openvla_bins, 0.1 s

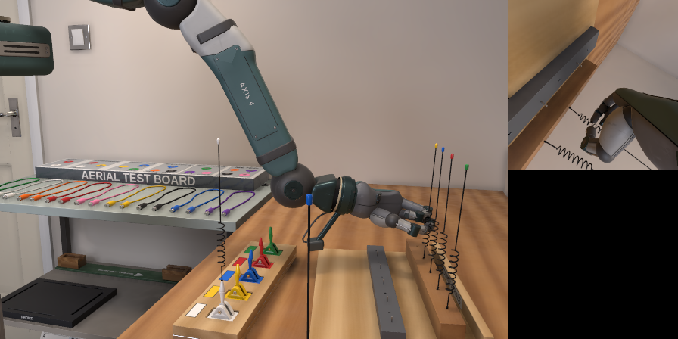R 288 97 801, 74 35 -58, 65 -14 75, 2, tips 17 33 106, 19 57 108, 7 43 74. Base. Camera 342, -1 -98 -19

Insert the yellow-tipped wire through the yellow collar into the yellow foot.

128 128 128 128 128 128 1 128 129 128 128 131 127 128 128 128 128 128 128
